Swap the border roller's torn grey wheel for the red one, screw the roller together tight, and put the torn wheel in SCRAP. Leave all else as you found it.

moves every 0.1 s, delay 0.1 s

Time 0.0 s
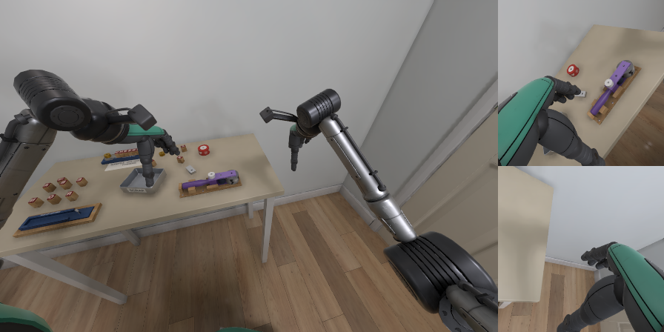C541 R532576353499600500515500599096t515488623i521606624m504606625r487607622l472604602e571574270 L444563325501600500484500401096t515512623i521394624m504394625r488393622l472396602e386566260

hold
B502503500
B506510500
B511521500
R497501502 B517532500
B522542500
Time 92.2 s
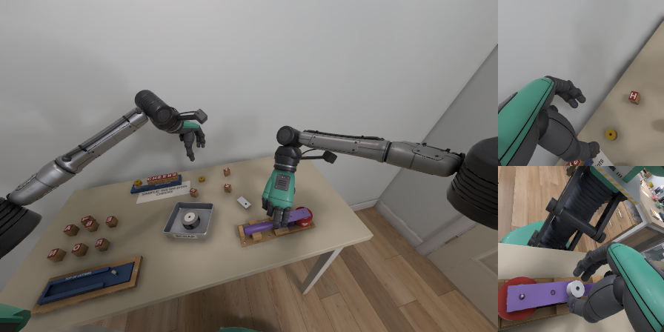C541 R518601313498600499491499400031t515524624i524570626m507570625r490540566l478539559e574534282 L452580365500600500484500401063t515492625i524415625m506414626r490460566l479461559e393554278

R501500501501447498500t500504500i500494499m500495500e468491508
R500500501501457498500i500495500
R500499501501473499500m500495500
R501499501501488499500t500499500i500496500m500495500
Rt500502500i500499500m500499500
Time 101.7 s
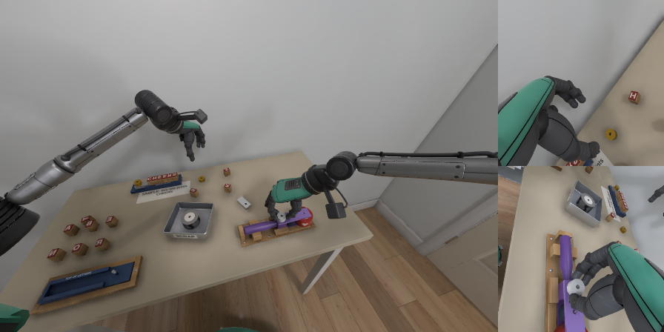C541 R519601313500600500406500535018t514529624i524563625m506562624r490543556l478542551e605520262 L452580365500600500484500401063t515492625i524415625m506414626r490460566l479461559e393553278

R500500497500527500500e495477499
R499500497499527500500e500496498 Le500500500
R499501497499529499500e507518498
R499501497500533499500e510530498
R499501498500543499500e502534505
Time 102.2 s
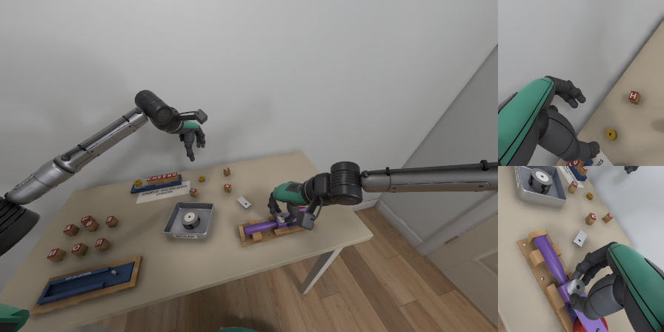C541 R519601313500600499431501573018t514529624i524563625m505562624r490543556l478542551e605517261 L452580365500600500484500401063t515492625i524415625m506414626r490460566l479461559e393553278

R499501498500552499500
R498501499501558499500e473518528
R498501499501561499500
R498501499500562499500e451510536
R498500499500561499500e449508532
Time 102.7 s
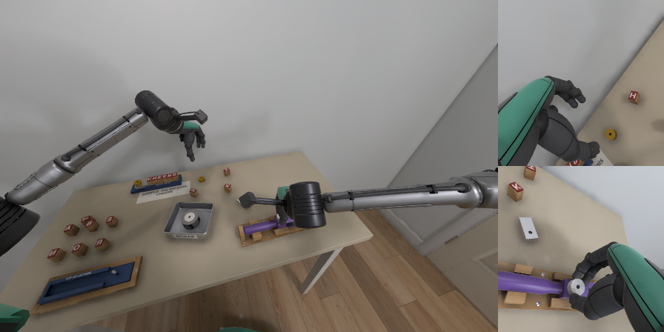C541 R518601313499600500521500598018t514530624i524563625m505563624r490543556l478542551e598529270 L452580365500600500484500401063t515492625i524415625m506414626r490460566l479461559e393553278

R498500499500561498500e449508527
R499500499500561498500e449495522
R499499499500561499500e455492516
R499499500500558499500t502507499i499495499m500496499e462493511
R499499500499548499500t500502500i500499500m500499500e470491507
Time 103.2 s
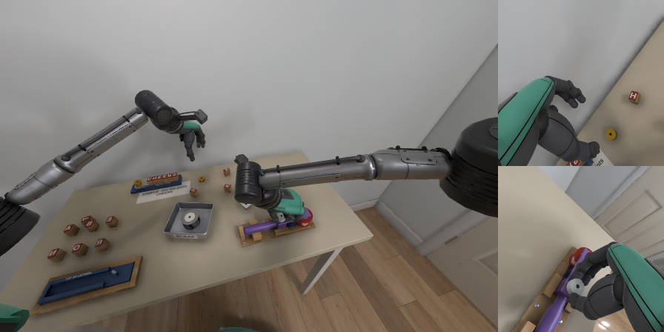C541 R518601313499600501596500527018t515530624i524563625m505563624r490543556l478542551e574530283 L452580365500600500484500401063t515492625i524415625m506414626r490460566l479461559e393553278

R500498500500534499500t499499500i500501500m500501500e478486504
R500499500500518500500t499499500m500502500
Rt500498500i500502500m500502500
Rt500498500i500502500m500502500
Rt500497500i500503500m500503500
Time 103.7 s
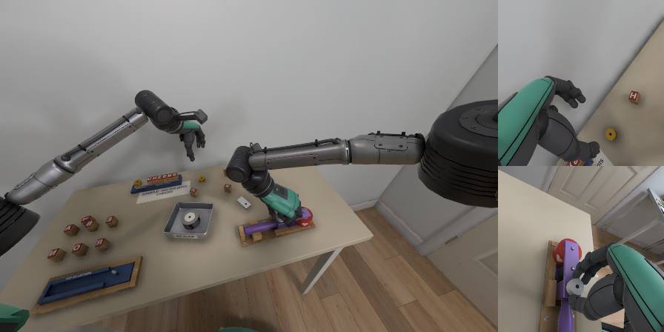C541 R518601314500600500599500486023t514527624i524566626m506565625r490543556l478542551e565526285 L452580365500600500484500401063t515492625i524415625m506414626r490460566l479461559e393553278

Ri500503500r500499502l500499501
Rt501498500m500503500r500498504l500499503
R500499500500495500500r501497505l500498503
R500499499500482500500t501499500m501502500r500499506l501498506e502491499
R500499499500467500500i500501500l501499503
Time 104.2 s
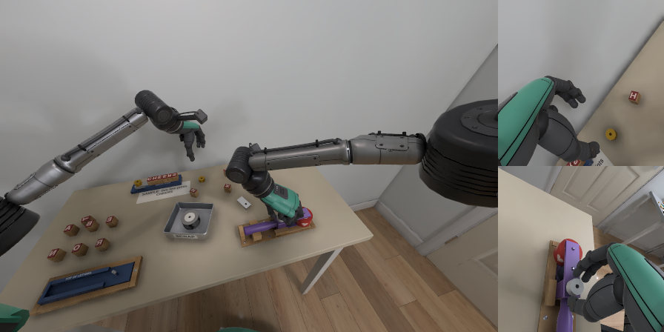C541 R518601313500600500600500491029t515525624i524569626m506569625r490540560l478540554e565526284 L452580365500600500484500401063t515492625i524415625m506414626r490460566l479461559e393553278

R500499499500453500500r500500504l501500503
R500500499500445500500e523479491
R500500499500442500500r500500502l500500502
R500499499500441501500e536478483
R500500499500441501500r500500501
